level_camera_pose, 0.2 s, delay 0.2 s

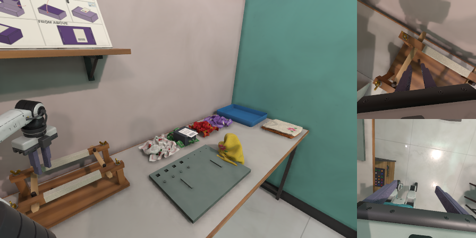R 356 199 27, 0 100 0, 66 0 -75, 128. L -546 451 527, -19 98 4, 20 0 98, 30. Base. Head 49 24. Camera 614, 0 41 91, 100 0 0
R589550257500600500566500425128 L364613382481598504520500598030 B500500500 E500500

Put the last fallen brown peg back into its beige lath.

L365621384481598505524500597030
